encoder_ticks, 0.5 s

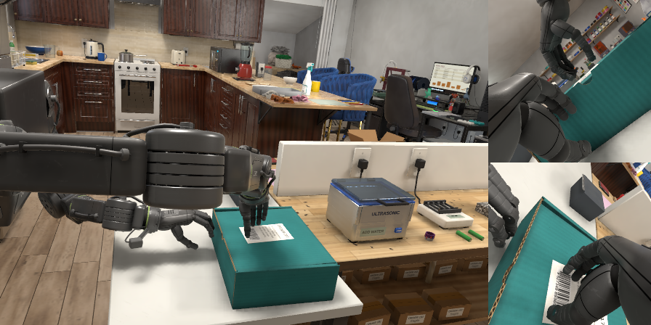R joints 96 23 -111 86 99 -35 -13, 562 12 890, 9 -3 -100, 34 94 0, 40, tips 13 13 105, 19 66 105, 3 66 105, -11 66 102, -23 68 92. L joints 4 24 -50 124 -49 -62 64, 464 58 837, 67 -1 -74, -74 2 -67, 35, tips 13 -15 105, 18 -63 105, 3 -63 105, -11 -64 102, -23 -65 92. Torso joints 675. Base. Camera 310 -720 1302, 28 91 -31, 96 -27 9
3138,2314,790,3031,3173,1653,1904,40,13,13,105,19,66,105,3,66,105,-11,66,102,-23,68,92,2097,2317,1475,3453,1493,1342,2779,35,13,-15,105,18,-63,105,3,-63,105,-11,-64,102,-23,-65,92,675,0,0,2048

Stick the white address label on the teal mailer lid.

3309,2434,703,3262,2941,1687,2319,55,13,6,105,18,73,106,3,73,105,-11,73,102,-23,74,92,2059,2429,1570,3594,1635,1280,2744,48,13,-9,105,18,-69,105,3,-69,106,-11,-69,102,-23,-72,92,672,0,0,2048
